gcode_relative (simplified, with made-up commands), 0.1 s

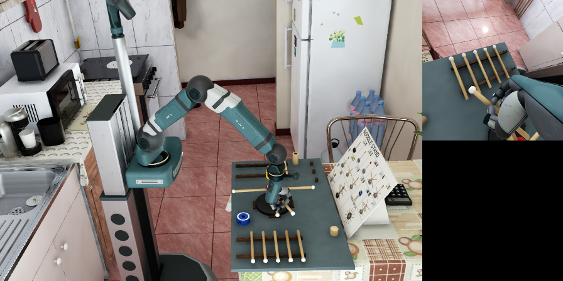R 596 -159 141, 53 28 -80, -71 -36 -60, 0, tips 18 37 106, 19 54 108, 7 44 64. Base. Camera 531 -1474 1192, -13 86 -50, 99 11 -8

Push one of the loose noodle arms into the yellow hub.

G91 G1 X9.8 Y11.1 Z5.7 A-0.1 B-0.3 C1.4 S0.5
